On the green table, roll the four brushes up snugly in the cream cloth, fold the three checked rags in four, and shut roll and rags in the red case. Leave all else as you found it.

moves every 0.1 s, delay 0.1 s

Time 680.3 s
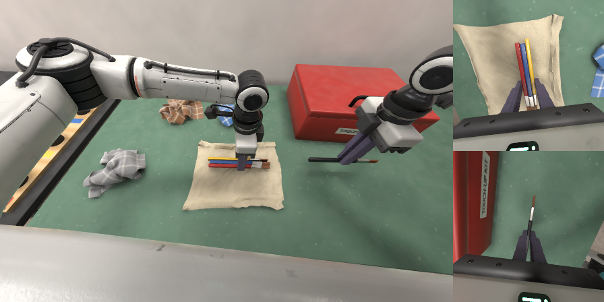C554 R587601314500600500497500400009e631535253 L512614319500600500503500600034e438535311 E506554

L500505500
hold
hold
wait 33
L500500500500500500510
R500500500500499500500
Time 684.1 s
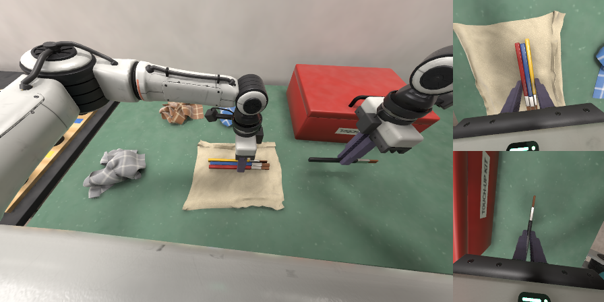C554 R587601314500600500497500400009e631535253 L512616319500600500503500600034e438536311 E506554

L500500500499500500500
L500499500
hold
R500499500 L500499500
L499498500
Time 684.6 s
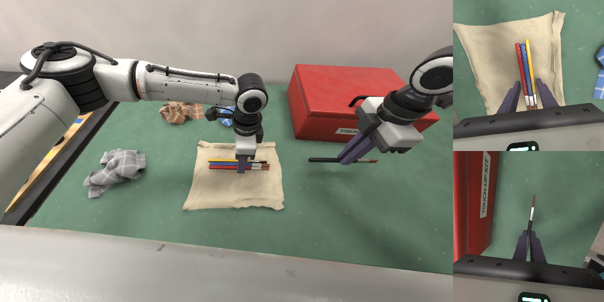C554 R587601314500600500498500400009e631535253 L512615319500600499503501600044e438536311 E506554

L498490500e498491501
R499500500 L498482500
R495500500 L498479500
R490500501 L495480502
R480500502 L482486509
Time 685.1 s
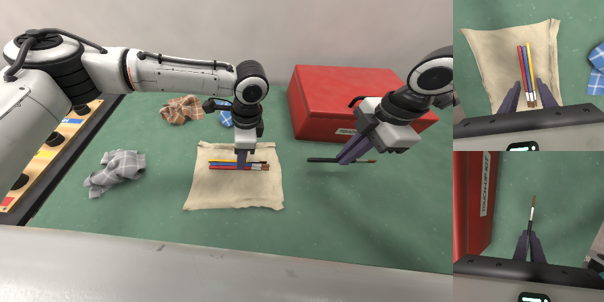C554 R586601314500600500497500400009e631535254 L511608319500600500503500600044e437532311 E506554

R470501502 L468494517500501499500
R462501503 L462497520
R459501504 L462497520500501499497e465497493
R458501504 L463497520500501499500e468497492
R457501503 L463497521500501499500e470498491
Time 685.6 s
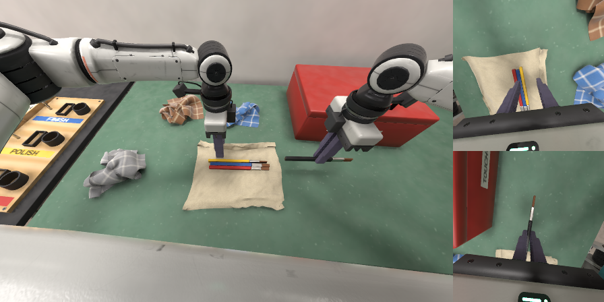C554 R567602315501600500498500400009e625536265 L493604328502600500504500600044e422530309 E506554

R456501503e477498528 L462497520500501499500
R456501503e474498528 L462497520500501499500
R457501504e473501526 L462497520500501499500
R457501503e471500525 L465497519500501499500
R458502503 L479498512
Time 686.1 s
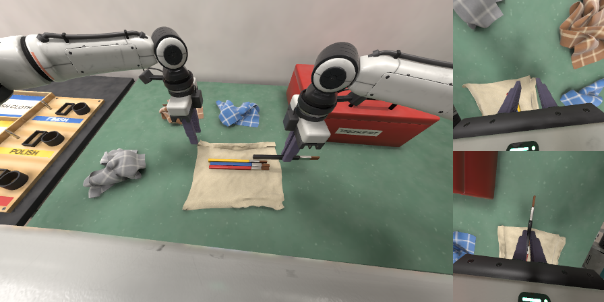C554 R543602317501600500497500400009e611536280 L473603339505600500506500600041e406530303 E506554

R460503503 L493500504
R464504502 L500500500
R467505501
R469507501
R471507501
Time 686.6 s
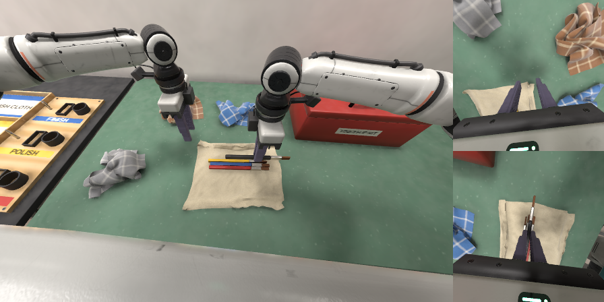C554 R523604318501600500498500400009e594537291 L469602341505600500507500600041e403530301 E506554

R474507501
R478507501501499501500
R485507501
R491507500
R496507500
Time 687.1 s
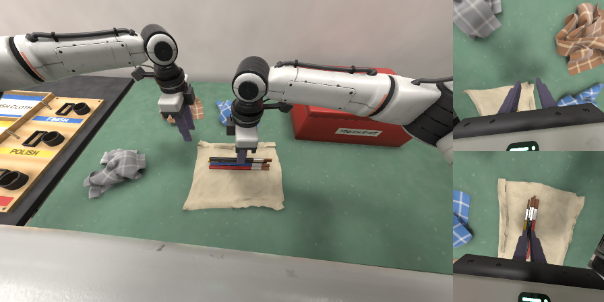C554 R511608319500600500498500400009e583540296 L469602341505600500506500600041e403530301 E506554

R499506501
R500504500
hold
R500500500
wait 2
R500501500500501500500
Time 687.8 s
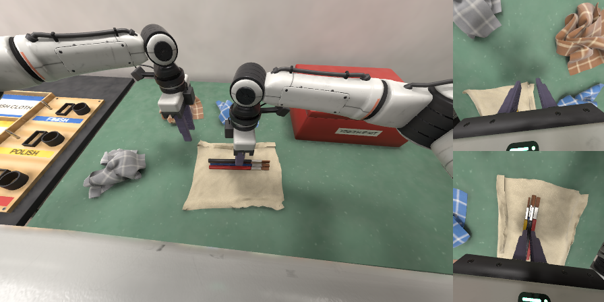C554 R511610319500600501498501400009e582541296 L469602341505600500507500600041e403530301 E506554

R500503500
R500503501
R500503501499500500500
R500503500e501497500
R500503500e501497500
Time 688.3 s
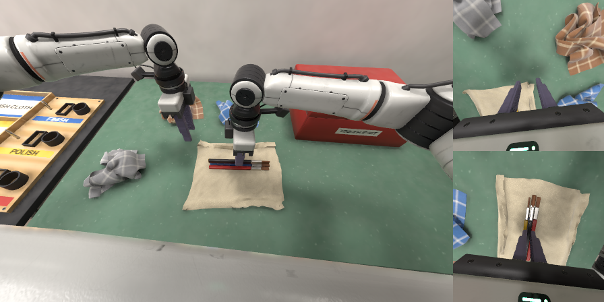C554 R511612319500600500497500400009e582542296 L469602341505600500506500600041e403530301 E506554

hold
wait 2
R500500500500500500509
R500500500500500500510
hold
R500499500500500500505
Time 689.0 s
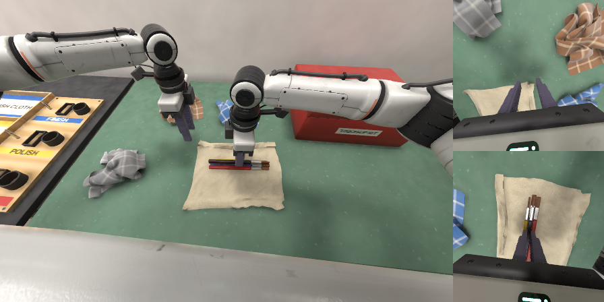C554 R511612319500600500497500400015e582541296 L469602341505600500506500600041e403530301 E506554

hold
R500498500 L500500501500499500500
R500492500
R501486500500500500504
R501484500
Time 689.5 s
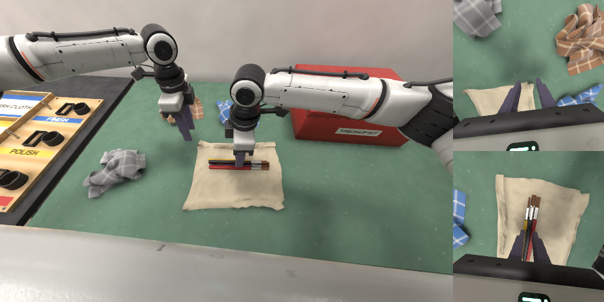C554 R511611319500600500497500400020e582540296 L469602342505600500506500600041e403530301 E506554

R503486501500500500503
R515491510
R528497520500501501503 L501500500
R534500525 L504503501
R534500525500500501503 L507507501500499500497
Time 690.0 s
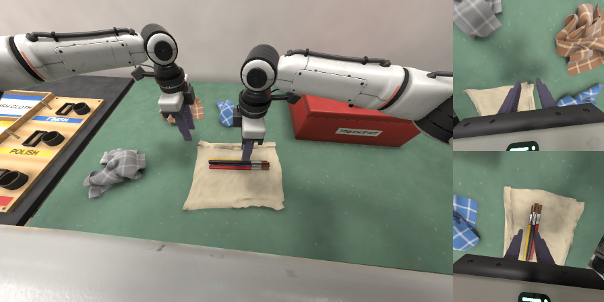C554 R517605323499600500497500400030e587537294 L469602342505600500506500600041e403530301 E506554

R533500525 L508508501
R534501525501500501503 L508508501500499500500
R534500524501500501500 L508508501
R532501523500500501500 L508508501500499501500
R521506515e507499496 L508508501
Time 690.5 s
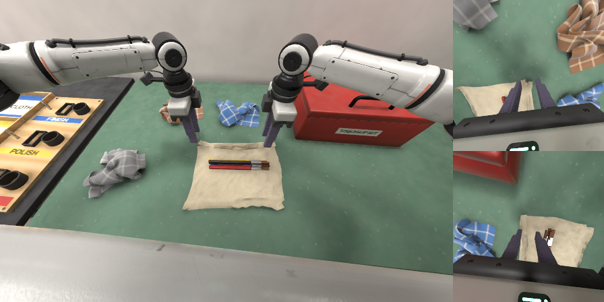C554 R536605337497600500497500400036e596538290 L474606342505600500504500600038e406532303 E506554

R510512507 L508508501500499500500
R504513503 L508508501500499500500
R503513502 L508507501
R502509502 L505504501
R501503501
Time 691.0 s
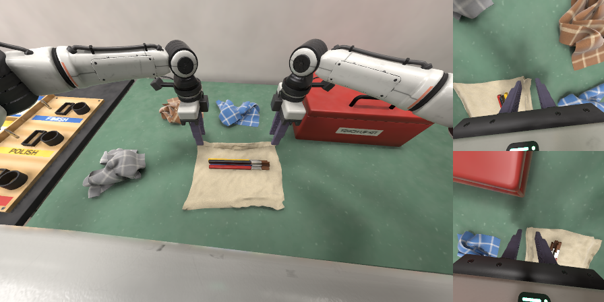C554 R542610342497600500497500400036e598539289 L478610343504600499503501600038e411534305 E506554

L500500500
hold
L500501500
R500503500 L500503499
R499505500500500500497 L500505498500499500497
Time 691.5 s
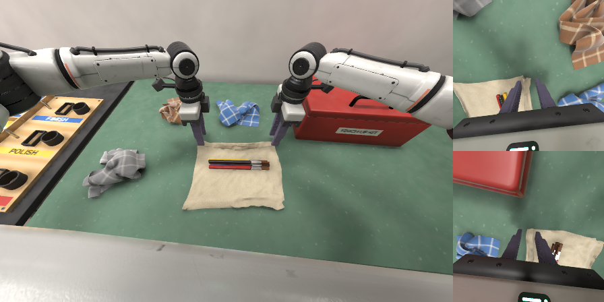C554 R543611342497600500497500400036e598540289 L478611343504600500503500600038e411534305 E506554

R499507499 L500507498
R500507499 L500507498501500501500
R500507499501499500500 L500507498
R500507499 L500506498
L500504498
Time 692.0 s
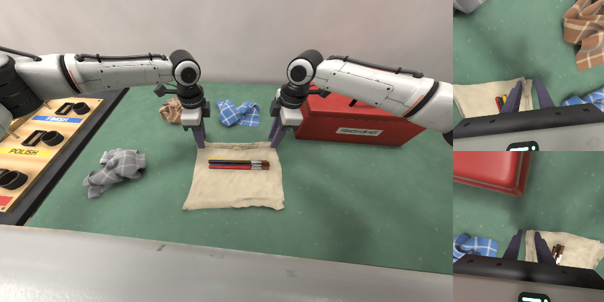C554 R542614342497600501498501400033e598541289 L478614342503600500502499600035e411535305 E506554

R500501500
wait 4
R500501500 L500501500
L500502500
R500501500 L500503500
R500501500 L500503500
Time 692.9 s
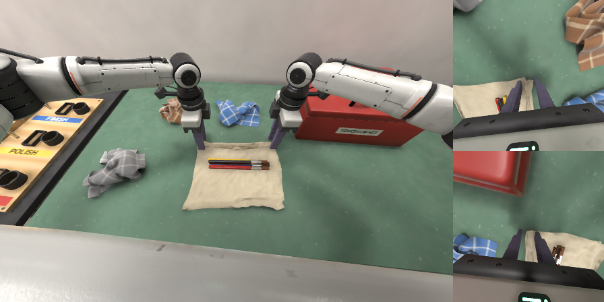C554 R542615342497600501498501400033e598542289 L478615341503600500502499600035e411536305 E506554

R500502500500500500494 L500503500500500500494
R500502499 L500502499
R500501498500500500490 L500502498500500500489
L500502497
R500500498500500500485 L499502498500500500493
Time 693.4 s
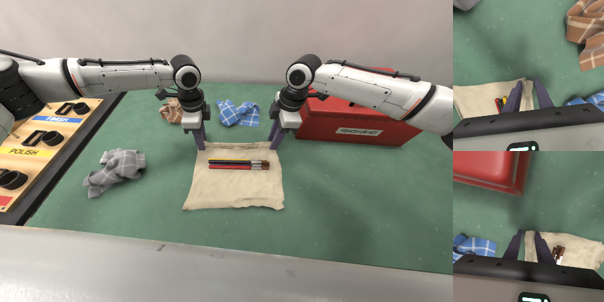C554 R542616341497600501498501400033e599542289 L478616341503600500502499600024e411536305 E506554

L499502498
R500501498500500500493 L499502498500500500496
R500502498 L499503498
R500503499500500500497 L499503498500500500496
R499503499 L499503497
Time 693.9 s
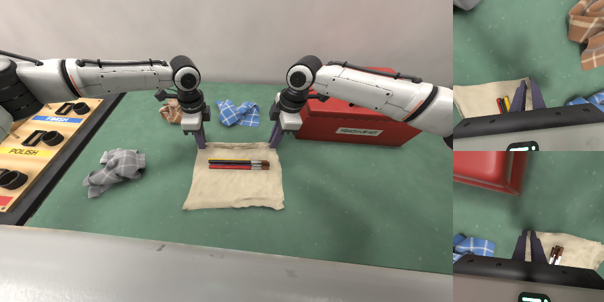C554 R542616340497600501498501400011e599543288 L478616340503600501502499600013e411536305 E506554

R499503498499500500497 L499504497500499500497
L500504497
R500503497 L499504497499500500500
R500503497 L499504497
L499505497
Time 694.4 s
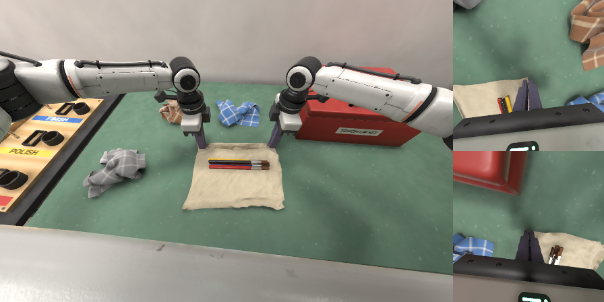C554 R542617340496600501498501400003e599543288 L479616339503600501502499600004e410536305 E506554

hold
hold
hold
R500502498 L499503498
R501500498 L499501498
R501498498 L498499499499500500500
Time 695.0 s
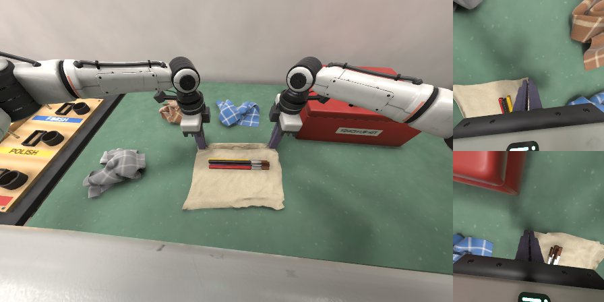C554 R542616339496600501498501400003e600543288 L478616338503600501502499600004e410536305 E506554

R500495498 L499497498499501500500
R500492498501501500500 L499494498500501500500
R500490498502501499500 L500491497502500500500
R500487496503500499500 L500490496504500500500
R500486495504500500500 L500489495504500499500
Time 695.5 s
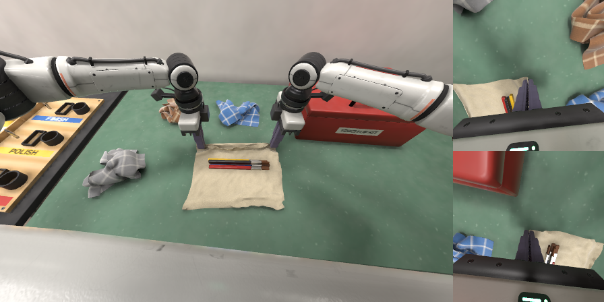C554 R542613338497600502497502400003e601541287 L478613337503600502503498600003e409535304 E506554

R500486492504500500500 L500488494503500499500
R499487490504500500500 L500489492504500500500
R499488489504500499500 L499490491504500500500
R500489488504500499500 L499490489504500499500
R500490486505500499500 L500492488505500499500
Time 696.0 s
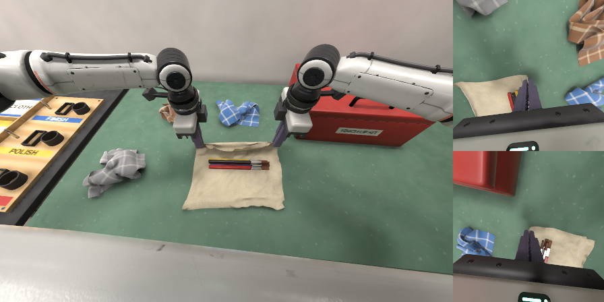C554 R542605333498599511497511401003e606538284 L478607333505599510503490599003e405532302 E506554

R500492485505500499500e510494492 L500494487505500500500e493493496
R500494484505500500500e509494492 L500496486505500500500e493492496
R500497484505500500500 L499497486505500499500e494497496
R499499484505500499500 L499499486505500499500e493500496
R499501484505500499500 L500500486505500500500
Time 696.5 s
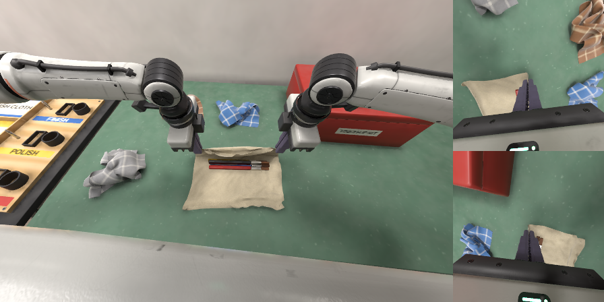C554 R542603324499598521497521402003e611536280 L478605326506598520503480598003e400530300 E506554

R499504484505500499500 L500503486505500500500
R500505485505500500500 L500504487506500499500
R500507486505500500500 L499506488506500499500
R499508488505500499500 L499507488505500500500
R499510489505500499500 L500509490505500500500
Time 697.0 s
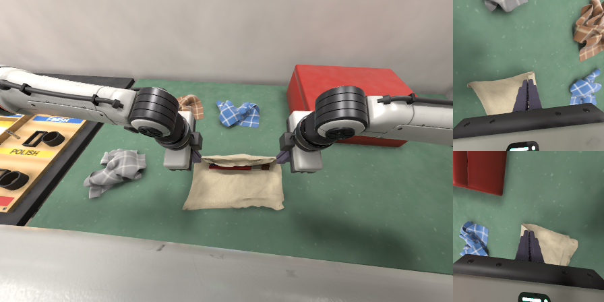C554 R542605316500595531497531405003e615538277 L477607318507595531502469595003e398531299 E506554

R499511490505500499500 L500509492505500499500
R500512492505500499500 L499509493505500500500
R500513493504499500500 L499510493504500500500
R500513495503500500500 L501510495503500499500
R500512496503500500500 L500509496503500499500
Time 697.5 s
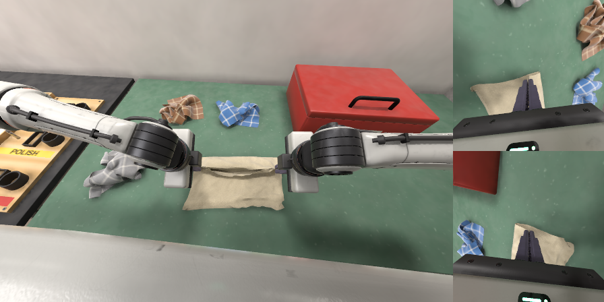C554 R542612311501592540498540408003e615542276 L477612314508592539502461592003e399535299 E506554

R500507498 L500506497502500500500
hold
hold
hold
R500500499500500499507 L500499499500500500507
R500500497500500499517 L500499497500500500517
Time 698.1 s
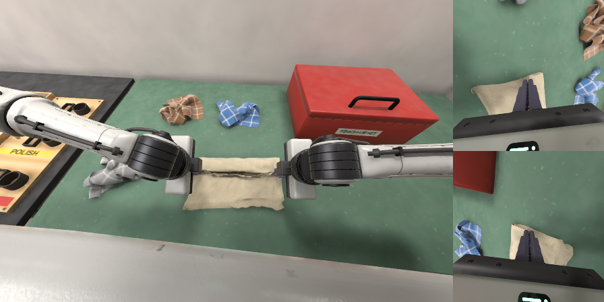C554 R542614311501591541498541409003e615544275 L477614313508591541502459591003e400538300 E506554

R500499496 L499499496499500500500
R501499496499500500511 L498499496499500500517
R502497495497500500500 L497497495498500500500
R503494493496500501500 L496494494496500500500
R504490492494500501500 L495490493493500501500
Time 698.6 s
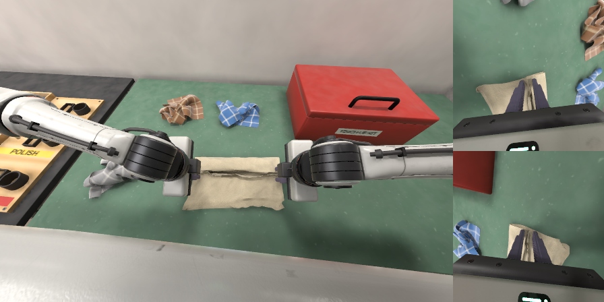C554 R542614308502592540499540408022e615544275 L477613311508592540502460592022e399537299 E506554

R505487491492500501504 L495487491491500501504
R503486490491500501500 L495486489491500501500
R502487487491500501500 L496487486491500501500
R499492485491500501500 L497492483491500501500e498490498
R496497483490500501503e498494503 L498497480491500501503
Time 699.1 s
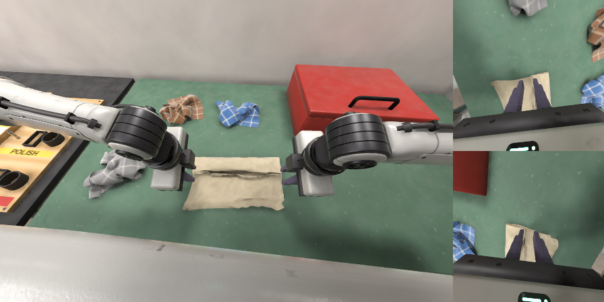C554 R544607303500596526498526404026e618539273 L474607305507597525502475597026e396532297 E506554

R494500481490500501500e495495505 L499500477491500502500
R493503479491500501500e494500505 L500503475491500502500
R494505480491500501500e495505504 L500505476490500501500
R494505482491500501500 L500505479491500501500
R495506486494500500500 L500506484494500500500
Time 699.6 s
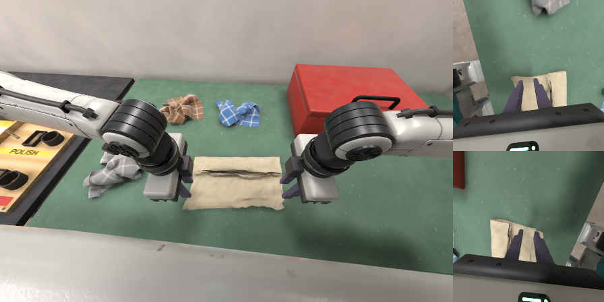C554 R541607292498600509498509400029e617538275 L474607293504600508503492600029e397530298 E506554

R497507490497500500500 L500507487496500500500
R498508492497500500500 L500508491497500500500
R499508494 L500508494498500500500
R499505497499500501500 L500505497
hold
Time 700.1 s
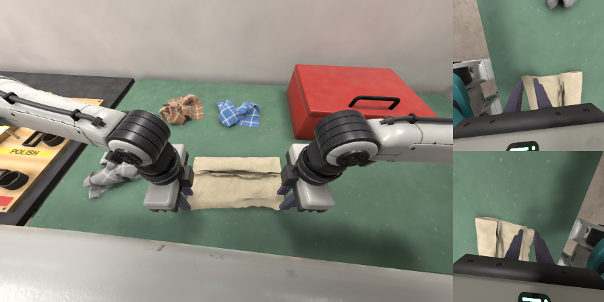C554 R539611287498600501498501400029e615541276 L474611287504600501503499600029e397533298 E506554

hold
hold
R500503499 L500503499
R500507499 L500506498499500501500
R500508498499500500500 L500507497
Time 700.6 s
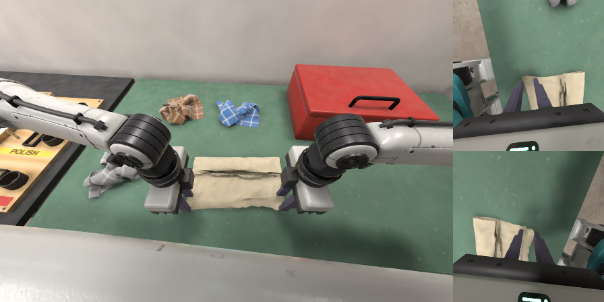C554 R539612286497600501498501400029e616541275 L474612286504600500503500600029e398534298 E506554

R500508498499500500497 L501507497
R500507499 L501508496
R500507499500500500497 L501507497
L500504499
hold
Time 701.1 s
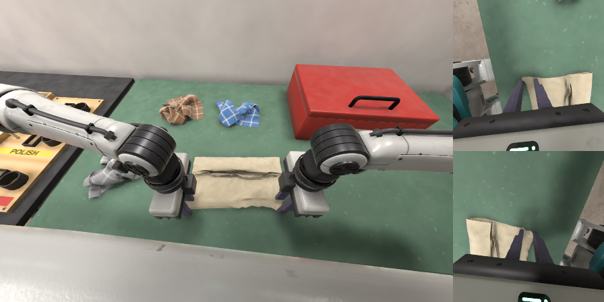C554 R539616285497600500498500400026e616544275 L474616284503600499503501600029e399536299 E506554

R500500500 L500500500500500500497
hold
hold
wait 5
R500501500 L500501500
L500502500
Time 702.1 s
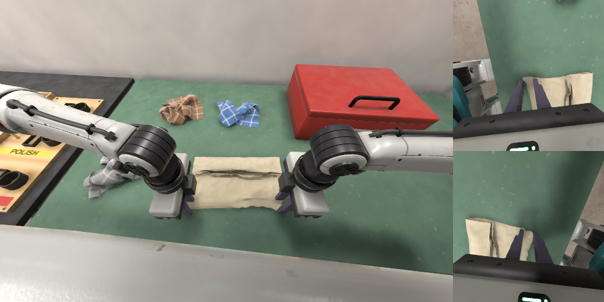C554 R539616285497600500498500400026e616544275 L474616284503600499503501600026e399537299 E506554

R500501500 L500503500
R500501500500500500497 L500503500500500500497
R500501501 L500502501
R500501501500500500490 L500502501500500500492
R500501501 L500503501
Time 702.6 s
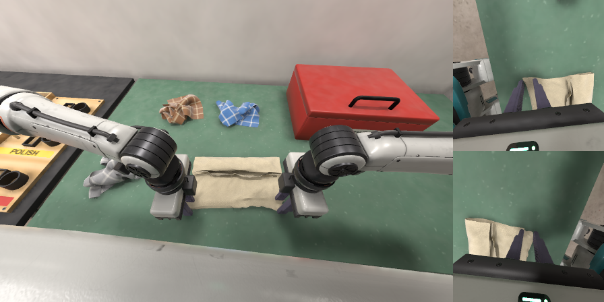C554 R539617286497600500498500400026e616544275 L474617285503600500503500600025e399537299 E506554

R500501502 L500502501
L500502501499500500497
R499501501500500500496 L500502501499500500494
R500501501 L500502501
R500501501500500500497 L500503501500500499497
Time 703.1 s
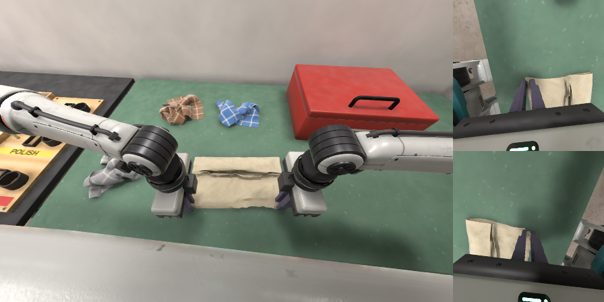C554 R539617286497600500498500400012e615545275 L474617285503600499503500600012e399537299 E506554

R500502502 L500502501
R500501502500500500497 L500502501500500500497
L500502502
R500502501500500500506 L500502502499500500506
R500502502
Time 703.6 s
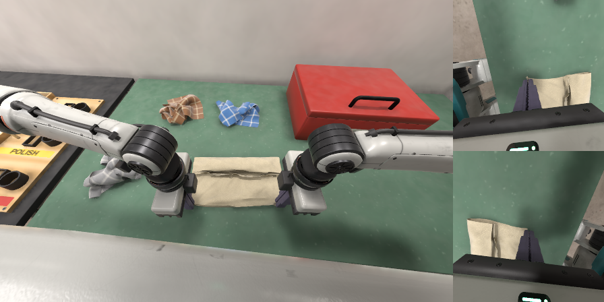C554 R539617287497600500498500400002e615544275 L474617286503600500503500600002e399537299 E506554

L500503502500500500495
hold
hold
R500501500500501500495 L500502500
hold
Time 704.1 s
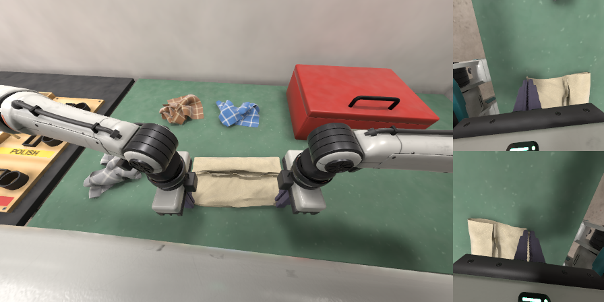C554 R539617288497600500498500400006e615545276 L474617287503600499503500600002e399537299 E506554

R500502501
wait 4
R500501500
hold
hold
R500497500499499501500 L500498501
R500493501498499501500 L500493501499499499500
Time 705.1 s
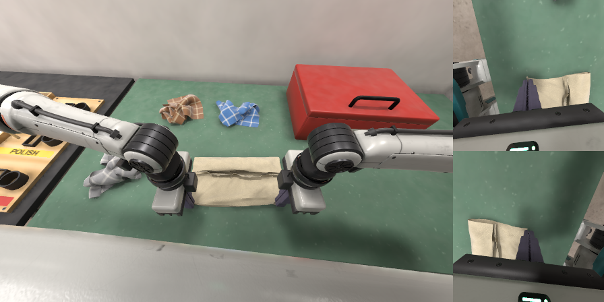C554 R539617288497600500497500400002e615544276 L474617286503600499503500600002e399537299 E506554

R501490502 L500490501
R501489502498500500500 L500488502498500500500
R501484504497500500500 L501482505497500501500
R501477507496500500500 L501475508496500501500
R501473510495500501500 L501471511495500500500
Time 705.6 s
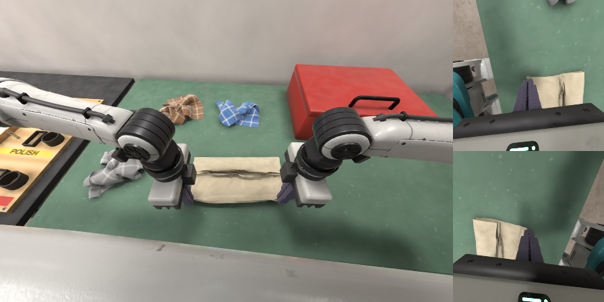C554 R540611289496600496498496400002e616542275 L474611288503600496502503600002e398534298 E506554

R501473513495500501500 L501470515494500501500
R501476518494500500500 L501472520494500501500
R502478522494500500500 L501476524495500501500
R502481525495500501500 L501480527495500501500
R502485526495500501500 L502483529495500501500
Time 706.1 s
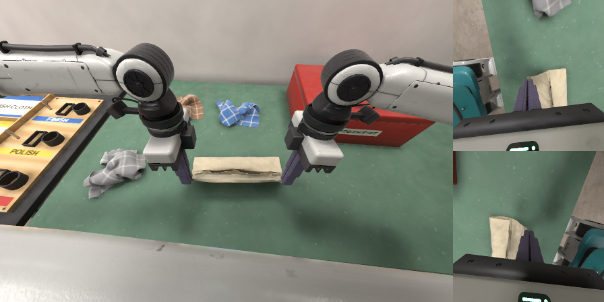C554 R540597297495599486498486401002e613536278 L475595297502599486502514599002e398528298 E506554

R502489527495500500500 L502488531495500501500e511494506
R502493528495500500500 L502492532495500500500
R502497528496500500500 L501497531495500500500
R502501526496500501500 L501502530496500501500
R502505525495500501500e485500511 L501506529496500501500
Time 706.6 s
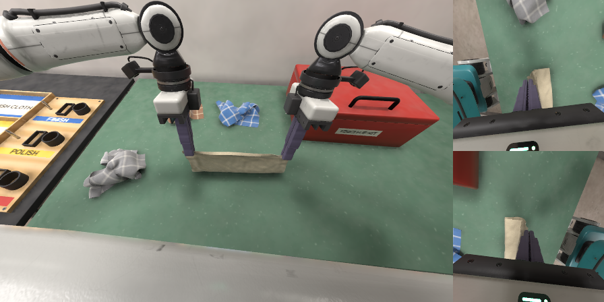C554 R541592312494597476498476403002e606534284 L476589314501597476502524597002e405526302 E506554

R502508525495500500500 L502509528495500501500
R501511524496500500500 L501513526495500501500
R501515522496500500500 L500517524496500501500
R501518519496500500500 L501520522496500501500
R501520517495500500500 L501522519496500501500
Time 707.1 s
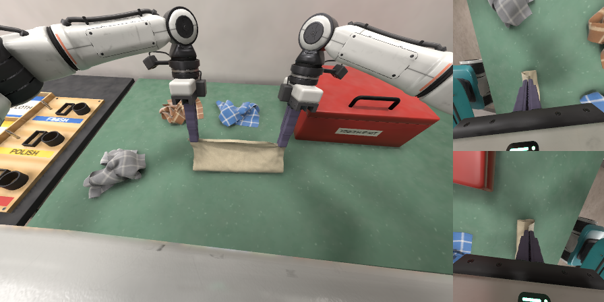C554 R542596325492594466499466406002e596536291 L476595329500594466502534594002e416531307 E506554

R501521513495500501500 L500524515496500501500
R500521509496500501500 L500523512496500500500e518510504
R500517507497500500500 L500520507496500500500
R500514504497500500500 L500516504497500501500
R500512501496500500500 L500515501497500501500
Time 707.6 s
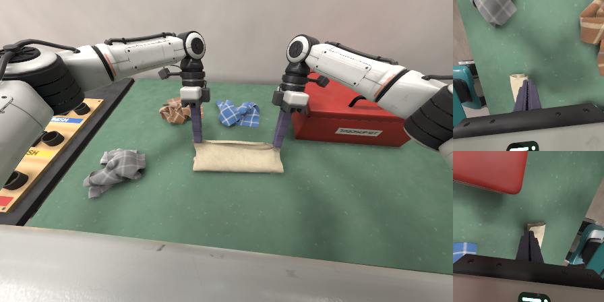C554 R542607332491590458499457410002e585542295 L477606336499590457501543590002e427537310 E506554

R500512499496500500500 L500514500496500500500
R500510499497500500500 L500512499497500500500
R500508500498500500500 L500507499498500501500
R500506499498500500500 L500505499498500501500
R500506499498500500500 L500505499498500500500
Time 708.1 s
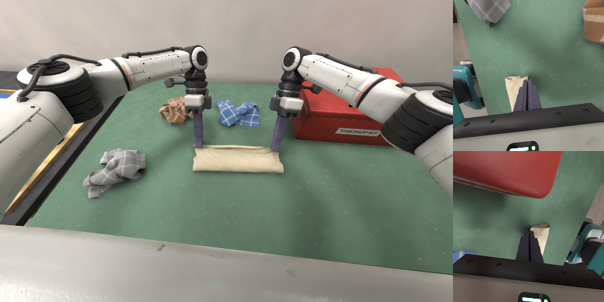C554 R542613332491587452499452412002e579545296 L477613336498588452501548588002e432542310 E506554

L500503499
hold
hold
R500500500500500500510 L500499501501500500510
R500499501501500500514 L500499501501500500514
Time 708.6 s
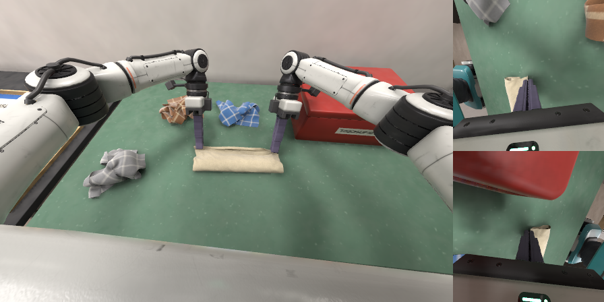C554 R542614332491586451499450413002e577546296 L477614336498587450501550587002e433543310 E506554

R500498501502500500500 L499498501502500500500
R500497502503500499508 L499497502503500500510
R501495502504500499500 L498495502504500499500
R501493501506500499511e517489496 L498493501506500499511
R502488499509500499500e526487493 L497488499509500499500
